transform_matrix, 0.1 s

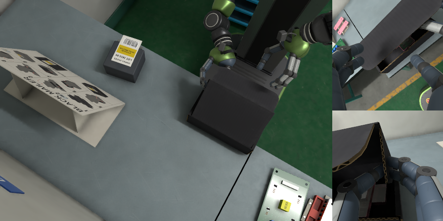R 508 -104 925, 99 8 -12, 7 -99 -9, 0, tips 0 -7 144, 12 6 145, -12 7 145. L 421 42 1019, 70 -16 -69, -59 -68 -44, 74, tips 0 46 145, 12 -45 147, -12 -45 146. Base. Camera 917 -32 1812, -28 -16 -95, -52 85 1
right matrix: 0.123 0.067 0.990 0.508 -0.078 -0.994 0.077 -0.104 0.989 -0.087 -0.118 0.925; gripper: 0.000; thumb: 0.000 -0.007 0.144; index: 0.012 0.006 0.145; middle: -0.012 0.007 0.145
left matrix: 0.398 -0.589 0.703 0.421 -0.719 -0.676 -0.159 0.042 0.569 -0.443 -0.693 1.019; gripper: 0.074; thumb: 0.000 0.046 0.145; index: 0.012 -0.045 0.147; middle: -0.012 -0.045 0.146
base: 0.000 0.000 0.000

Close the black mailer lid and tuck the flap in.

right matrix: 0.121 0.069 0.990 0.508 -0.079 -0.994 0.079 -0.103 0.989 -0.088 -0.115 0.925; thumb: 0.000 0.018 0.127; index: 0.012 -0.017 0.132; middle: -0.012 -0.011 0.137
left matrix: 0.416 -0.668 0.617 0.464 -0.823 -0.565 -0.056 0.030 0.386 -0.485 -0.785 1.027; thumb: 0.000 0.046 0.146
